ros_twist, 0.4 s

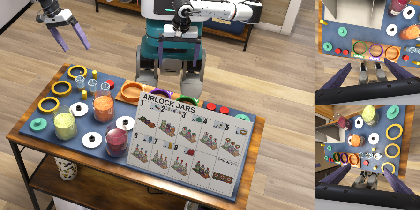R 365 -420 245, 13 44 -89, -40 -80 -45, 128. L 441 11 257, 0 0 -100, 0 -100 0, 128. Base. Camera 1689 -67 1318, -69 0 -73, -4 100 4

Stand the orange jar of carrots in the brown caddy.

right_twist: {linear: {x: 0.135, y: 0.088, z: -0.123}, angular: {x: 0.16, y: 0.19, z: 0.06}}
right_gripper: {position: 0.128}
left_twist: {linear: {x: 0.000, y: 0.000, z: 0.000}, angular: {x: 0.00, y: 0.00, z: 0.00}}
left_gripper: {position: 0.128}
cmd_vel: {linear: {x: 0.000, y: 0.000}, angular: {z: 0.000}}
